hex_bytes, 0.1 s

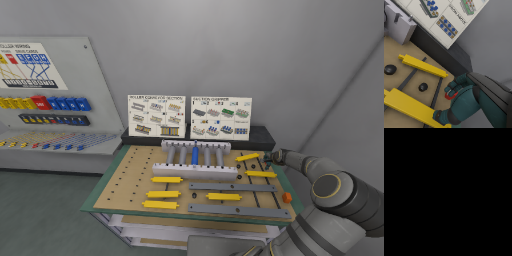R 425 614 464, 1 100 -1, 32 0 95, 42, tips 13 12 104, 18 66 105, 3 66 105. Base. Camera 715, 0 60 80, 100 0 0

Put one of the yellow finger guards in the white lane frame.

8117DF8337F480675D7AC800800800800800800800800800800800800
